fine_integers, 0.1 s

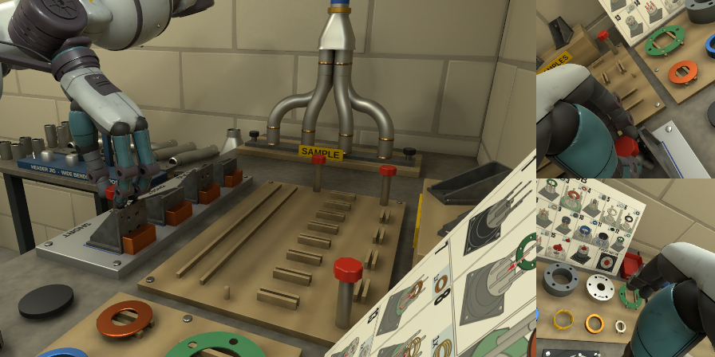R 774 -60 322, 0 0 -100, 100 -1 0, 119, tips 21 -14 152, 30 130 154, 6 130 155. L 644 253 93, -1 1 -100, -94 -34 0, 19, tips 22 -37 153, 34 -77 154, 9 -77 154. Base. Camera 1164 31 295, -66 68 -33, 71 70 2
77357,-5980,32197,-22329,-22071,-27,11900,2128,-1357,15191,2994,12958,15361,574,13027,15451,64369,25286,9284,-25651,18103,175,1944,2203,-3704,15305,3365,-7693,15447,915,-7683,15361,0,0,0

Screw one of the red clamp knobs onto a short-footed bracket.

77403,-5993,32183,-22331,-22068,-12,11900,2124,-1353,15192,2996,12954,15362,572,13022,15453,64355,25362,9202,-21451,22972,63,460,2354,-6072,14546,3155,-6550,15089,860,-6680,14967,13,-4,1
